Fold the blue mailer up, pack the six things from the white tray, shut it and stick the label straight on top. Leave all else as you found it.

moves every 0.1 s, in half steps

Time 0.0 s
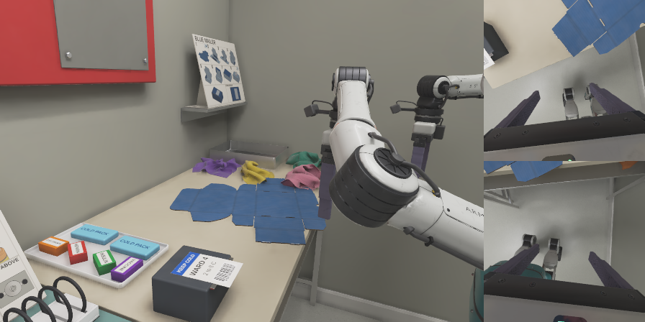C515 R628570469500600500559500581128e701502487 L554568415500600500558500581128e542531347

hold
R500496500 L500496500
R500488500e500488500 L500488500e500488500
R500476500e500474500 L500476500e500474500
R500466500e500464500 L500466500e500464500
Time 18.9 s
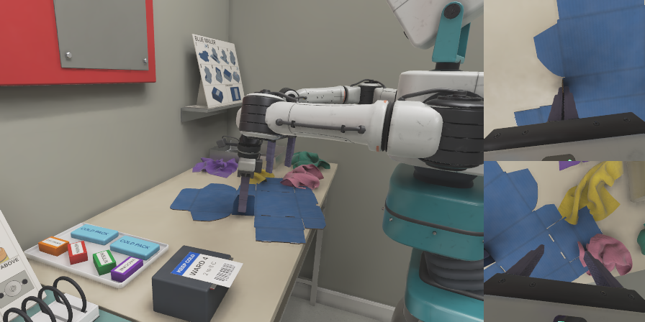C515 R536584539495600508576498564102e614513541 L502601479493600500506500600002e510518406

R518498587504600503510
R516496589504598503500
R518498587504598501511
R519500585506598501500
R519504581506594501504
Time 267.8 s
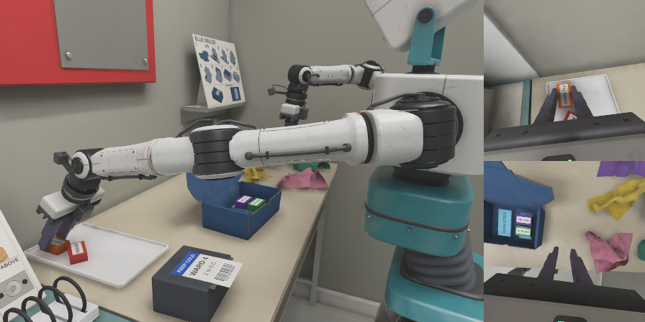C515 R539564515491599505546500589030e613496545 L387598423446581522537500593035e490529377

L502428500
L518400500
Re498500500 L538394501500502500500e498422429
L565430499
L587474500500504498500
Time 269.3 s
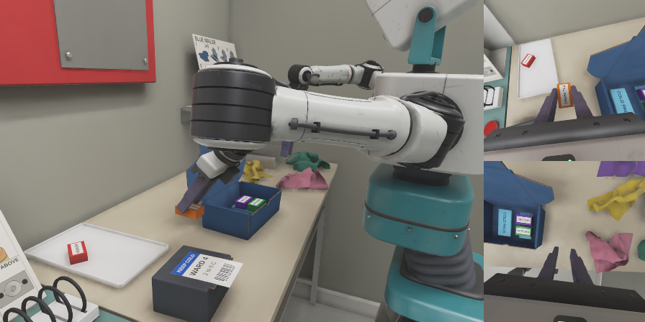C515 R539564515491599505546500589030e613496545 L471576430447580527545500589035e497507337

L608506583498504498500e464482618
L579506612
L555504629
L540504637
L533504630
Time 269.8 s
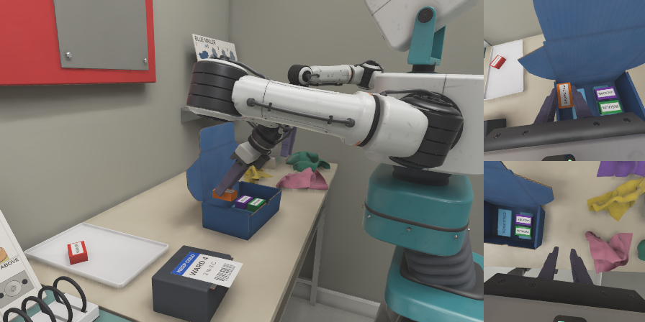C515 R539564515491599505546500589030e613496545 L487577459448581526546501589035e490504376

L519500579
L507500525
hold
hold
hold
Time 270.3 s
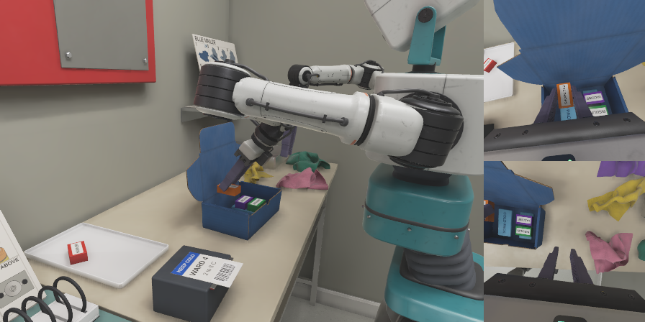C515 R539564515490599505546500589030e613496545 L490577469448581527546500589035e492505386

hold
hold
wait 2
L498526500
L498554500
L500564502
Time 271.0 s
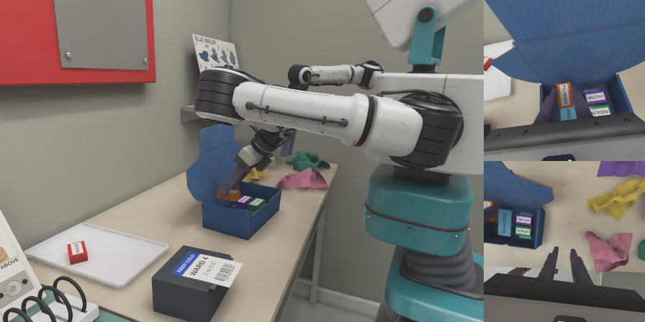C515 R539564515490599505546500589030e613496545 L490583469448581527546500589035e491508387

L502560502
L502548500
L500534500
L500520500
L500510500500500500514
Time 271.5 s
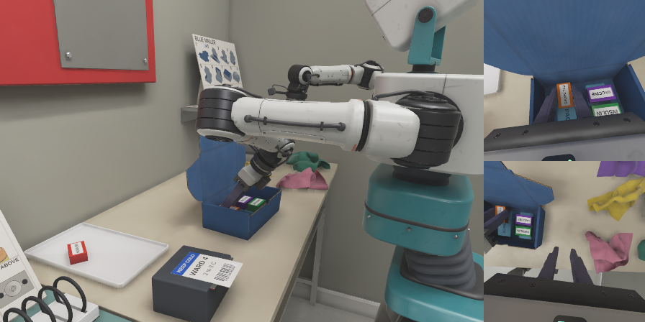C515 R539564515490599505546500589030e613496545 L490595469448581527546500589035e491515389

L500504500500500500512
hold
hold
hold
hold
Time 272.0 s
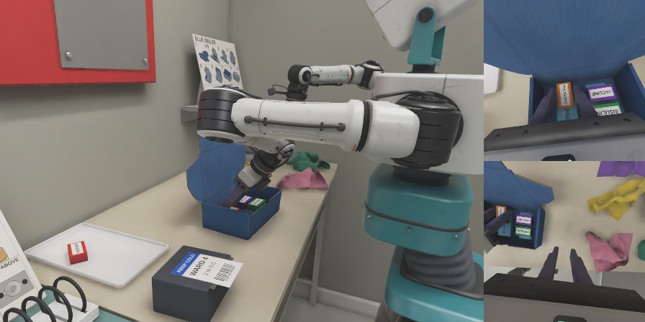C515 R539564515490599505546500589030e613496545 L490595469448581527546500589047e491515389

L498490498
L497440492
L495396477500500500509
L487414432
L475456388498500500517e492464380
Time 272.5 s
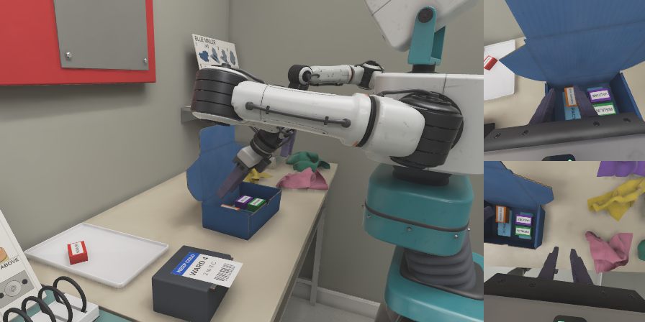C515 R539564515490599505546500589030e613496545 L489581465448581528546500589047e490506378

L464482368500498500500
L456492369500492498507
L432498382498482498500
L407500398499470496500
L383504427499460494500
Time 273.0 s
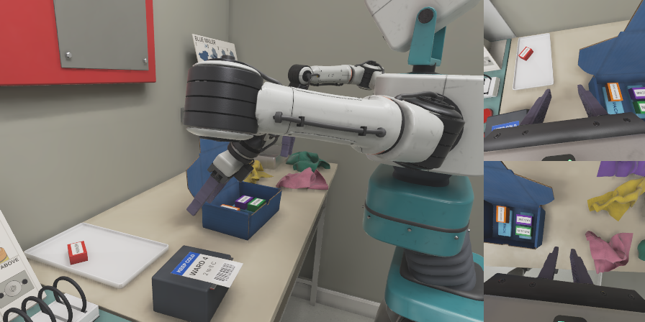C515 R539564515490599505546500589030e613496545 L472577429446582521535498594068e495506342

L367504455499452494500e499494508
L362504473499448494500e486494541
L364502479499446496500e482498560
L368504480499448496500
L373504483499450496500
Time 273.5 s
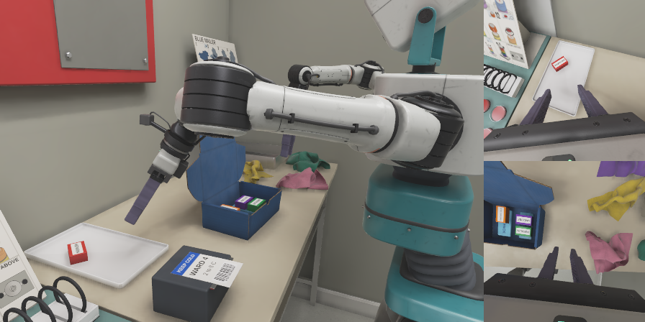C515 R539564515490599505546500589030e613496545 L435578419448585495487498599068e492506352

L393502487501458496500
L411502490500466498500
L418502491500468498500
L428510494500472498500
L442526496500478500500
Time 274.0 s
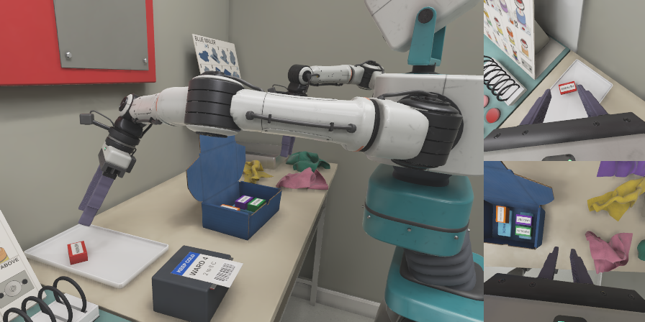C515 R539564515490599505546500589030e613496545 L410579415457588478454500589068e490511375

L454532496500482502500
L474522498500490502500
hold
hold
hold
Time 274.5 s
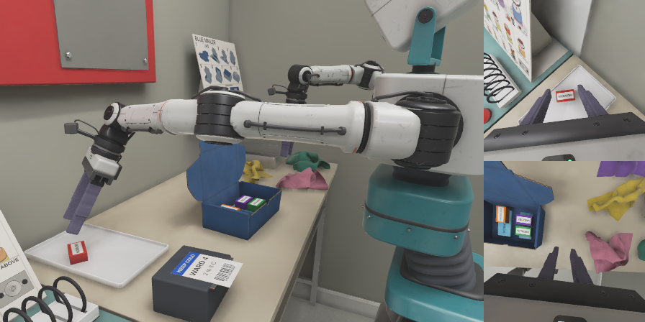C515 R539564515490599505546500589030e613496545 L404584415459588475447500585068e491516386

hold
L500524500
L500548500
L500558500
L500554502
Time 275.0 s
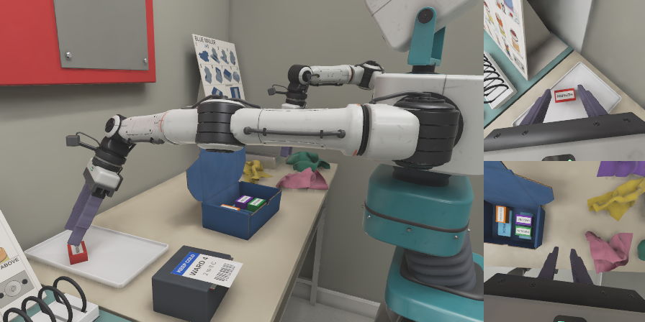C515 R539564515491599505546500589030e613496545 L404592414459588474447500585068e491521387

L500544502
L502532502
L500520500
L500508500500500500486
hold
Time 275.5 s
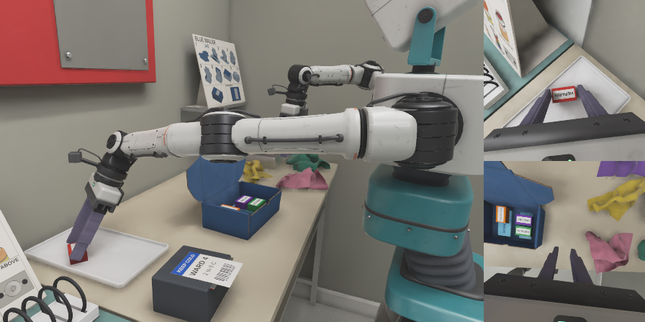C515 R539564515490599505546500589030e613496545 L404600415459588474447500585068e492525390

hold
L500502500
L500496500
L500468500
L500434500500500500493
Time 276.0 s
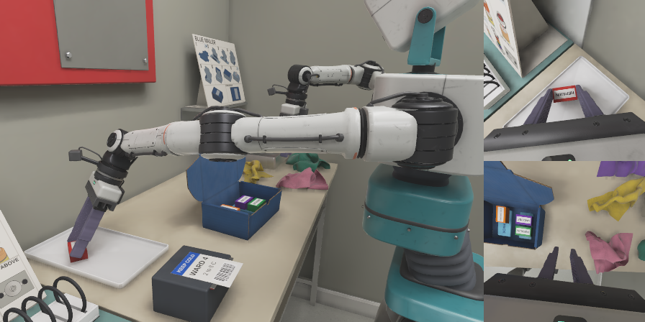C515 R539564515491599505546500589030e613496545 L404597415459588475447500585059e492523389

L508406501500504500500
L518398500500508500500
L538428503500514500500
L558470506498520498500
L566490507498524498500
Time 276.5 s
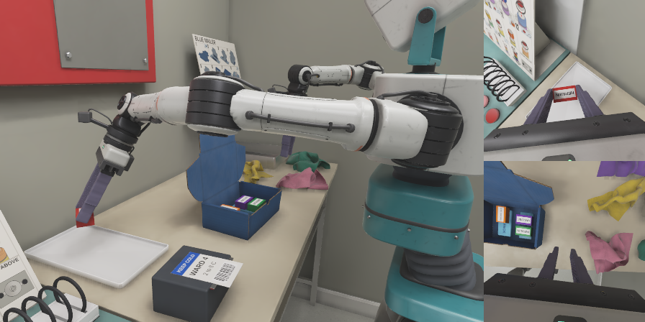C515 R539564515490599505546500589030e613496545 L412577416456587479456500590058e490510373

L574492508500528498500
L591496511500536498500
L609502513500542498500
L621504515498544498500
L627502517498548498500e514492441
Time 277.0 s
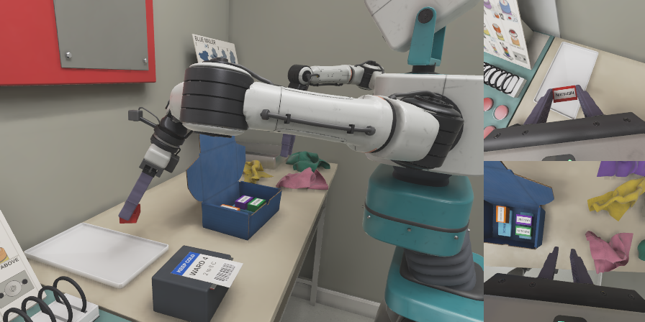C515 R539564515491599505546500589030e613496545 L439576420451587496491500600058e492506351

L631504518498550498500e516492446
L630504520500548498500e514496456
L629504528501546496500
L626502540499542496500
L617504561498534498500
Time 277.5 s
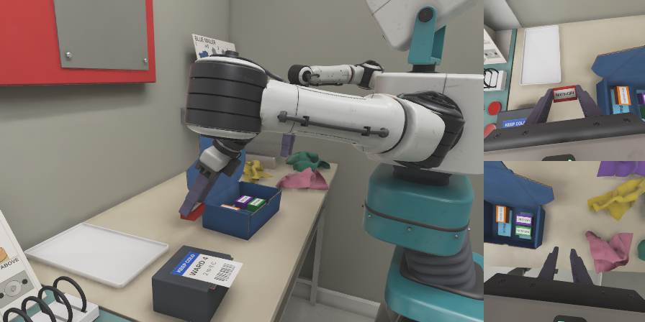C515 R539564515491599505546500589030e613496545 L474576428454587517534500594058e495505343

L606506581498526498500
L590506597500516498500e482480619
L574504607e490482634
L565502612500502500500
L560502605
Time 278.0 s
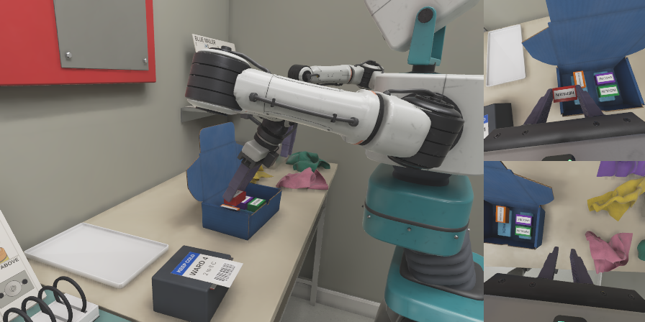C515 R539564515491599505546500589030e613496545 L497577455457588522546501589058e491501376

L538502564
L511500522
hold
hold
hold
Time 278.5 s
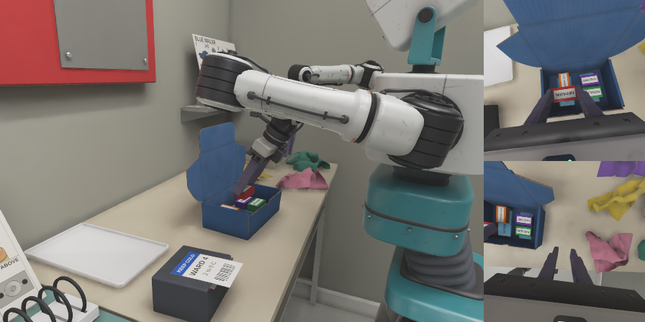C515 R539564515490599505546500589030e613496545 L502577463457587522546500589058e492501386

hold
hold
hold
hold
L500528500
L500556500
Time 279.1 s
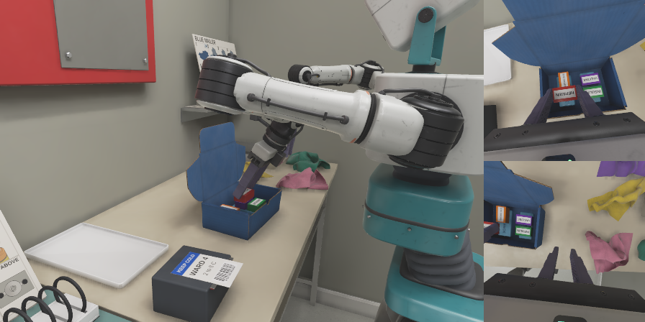C515 R539564515490599505546500589030e613496545 L502582463457588522546500589058e492503386

L500566500
L500560500
L500548500
L500534500
L500520500
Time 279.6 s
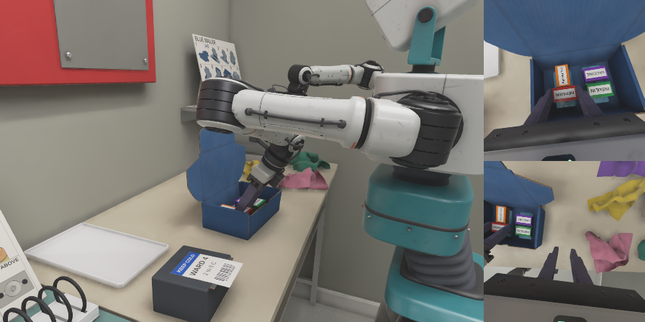C515 R539564515490599505546500589030e613496545 L502595463457587522546500589058e492511389

L500510498500500500515
L500504500500500500513
hold
hold
L500500500
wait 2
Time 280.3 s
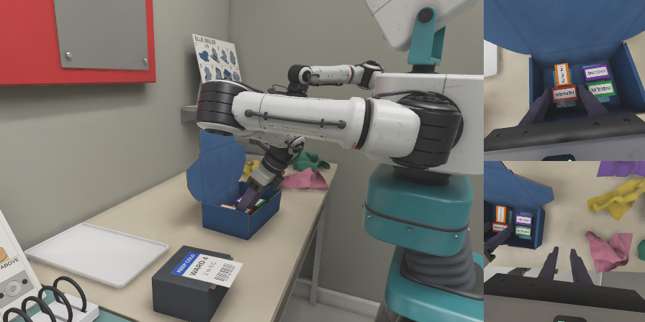C515 R539564515490599505546500589030e613496545 L502596463457587522546500589071e492512389

hold
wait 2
R479472503499538496500 L500444500
R459446506495576493500 L497388495500496498490
R451436505495590493500e438458465 L480380469501478492500
R449440505497590492500e439460461 L463396444502458484478
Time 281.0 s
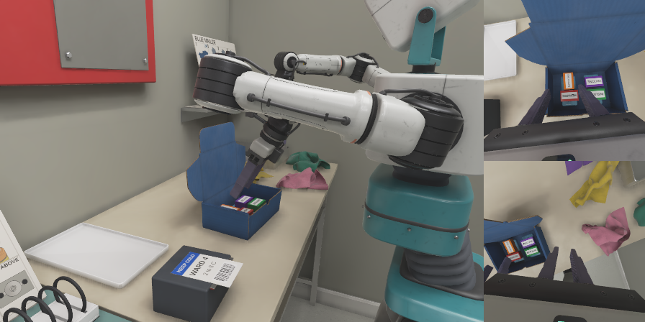C515 R532555516497600505581500558030e604490541 L500577460457588520540498592071e492502383

R438452508497588492500e429470456 L449406428501442478500
R426468508495588493500e424482451 L442414419501434476465
R418486511497584494500 L446424420501436476500
R413498514497580494500 L450428424501438476494
R421512513499570496500 L444438450501432476500
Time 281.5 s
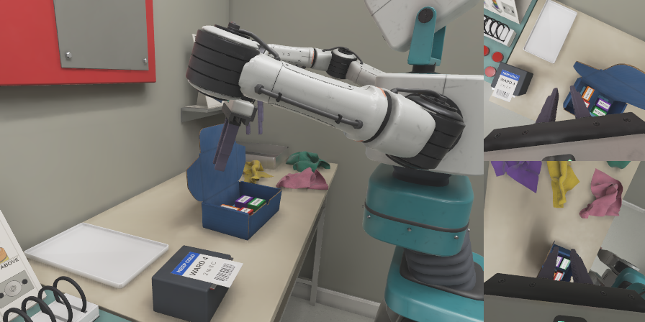C515 R509547518508600498596492474030e581488525 L485552438474597500475493597030e493494364

R436528511498556498500 L438452481502422472500e504484513
R458526508500534500500 L439472518502420472500e503488549
R483514506 L443492547502426474500
L450508558501434478500
L456524553502444482500
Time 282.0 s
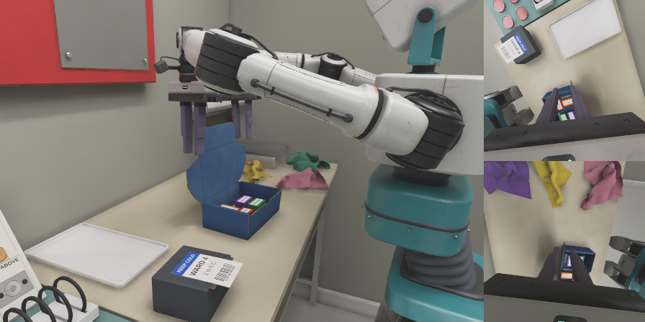C515 R502551519508600496588491454030e571493517 L469548446504600494419506558030e493494379

L467530538502458488500
R500500500500500500500 L481518520501478496500
hold
hold
hold
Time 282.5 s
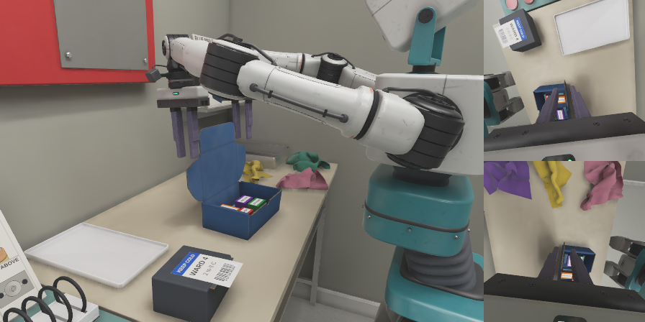C515 R502551519508600496588491454030e571492517 L466551450508600496411509546030e494496387

hold
L500502500
R500502500
R500518498 L502518498500498500500
R502538498 L502540498502496500500
R502548498502502502500 L502550498502494502500
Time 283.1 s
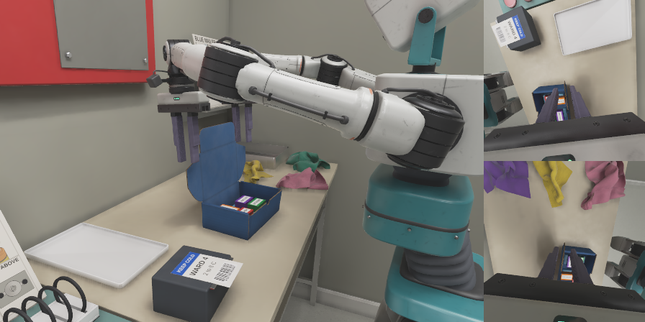C515 R502556519508600496589491454030e572494519 L466555450508600496411509544030e493498385

R502548498502502502470 L503548496500494502470
R503532496 L504532499
R500512498
hold
L500500498
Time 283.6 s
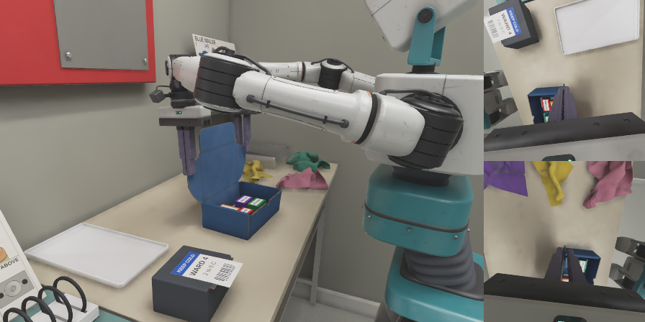C515 R503563519507600497588492453005e573496521 L467562449507600496410508542002e492501383

hold
R500500500
hold
R500500500500502500500 L500500500500498500500
R505500497500512500500 L505500497500488500500
R511500493502526500500 L509498495500474502500
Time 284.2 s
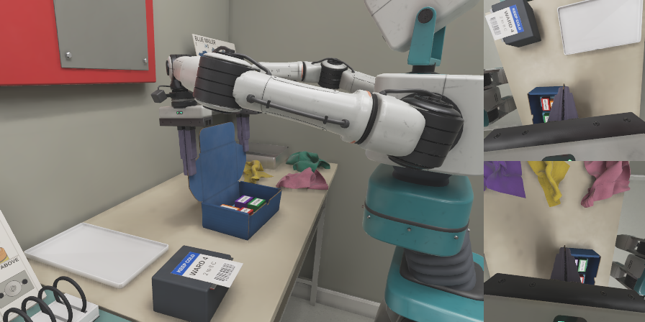C515 R503562518507600497585492448002e573496522 L468562449507600496407508536002e492501383

R516498488502544498500 L517498494498458502500
R519498482502558498500 L525498493496444501500
R519498476505566497500e515478506 L529498496496436501500
R518498472505570497500e514476502 L532498500496432501500
R514498470505574497500e510480499 L533498507496430501500
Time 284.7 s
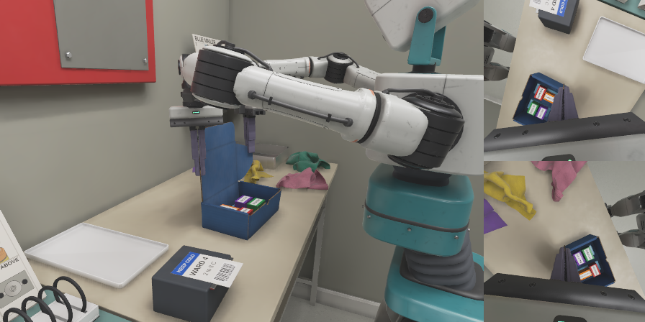C515 R508562512506600497542495409002e578491525 L475562448506600497402505480002e492499378

R511498465505576497500e505480495 L533498511496428501500
R505498464503576496500e499482490 L532498517494426501500
R501498464503576496500 L531498520494426501500
R497498465505572497500 L527498522496430501500e508482517
R492500469505566497500 L523500523496436501500
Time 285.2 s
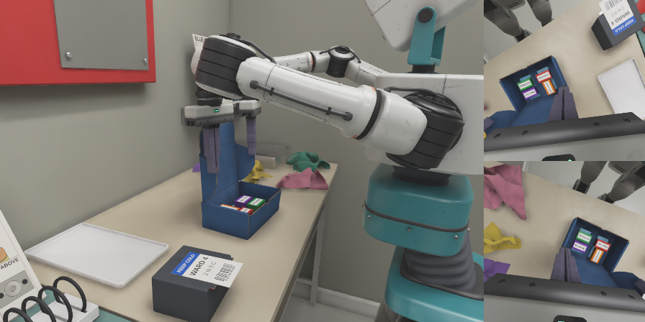C515 R509562503507600497472499404002e578486522 L483561453507600496437501422002e493496381

R491500475502556498500 L515500520498446502500
R493500481502544498500 L512500518498460502500
R500502486503526505500 L513502508501476506500
R512506487506510513500 L517506496508490513500
R524512487511500522500 L524512487513500522500
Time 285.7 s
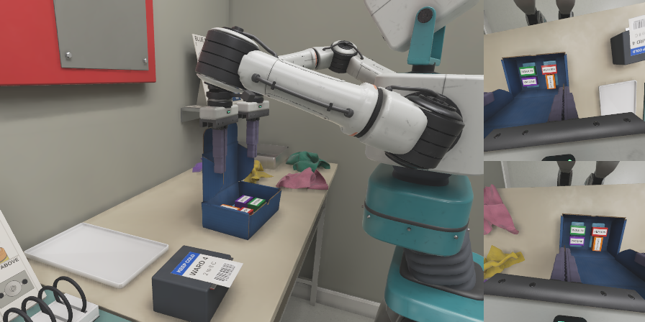C515 R510563498499600501447500415002e579482520 L487562455499600501460500408002e494493381

R530516484515500526500 L531516482514500528500
R533520482518500531500 L531520482518500531500
R530524484518500533500e543454496 L529524482518500533500
R528526486520498533500e530460488 L527528483518502533500
R526528489520498531500e515484496 L522530485518504533500
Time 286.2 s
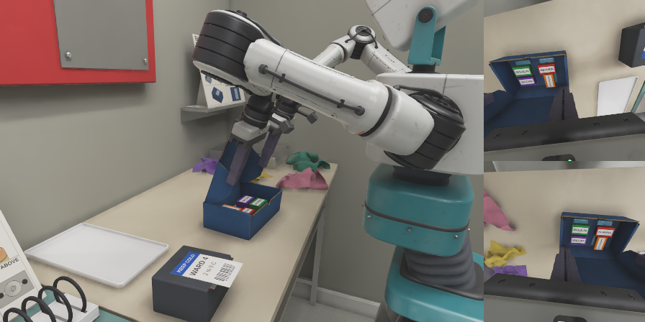C515 R518569494467593518449498414002e592471522 L495569451467593518458502409002e494489369

R523532491520496529500e501512510 L518532486515504534500
R519532495520494527500e486526512 L516534488513506534500
R514528498519492523500e477522503 L512530489512508532500
R510524499516492518500e473518494 L508526489509508525500
R506514499509496509500e482512496 L505516493504506517500
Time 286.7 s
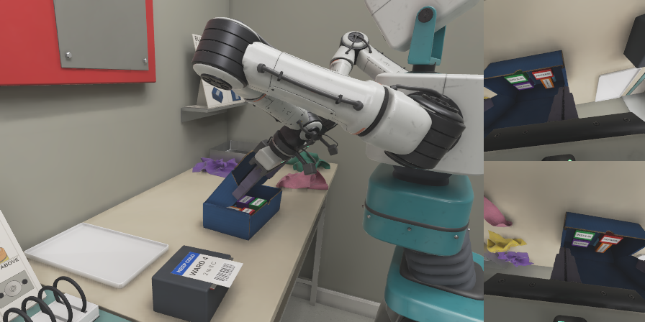C515 R522576493445578529454501411002e588475523 L498576448445578529452499412002e494491374

Re494504497
L500502500500500500500
hold
R500500500500500498500
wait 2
R500502500500500500514
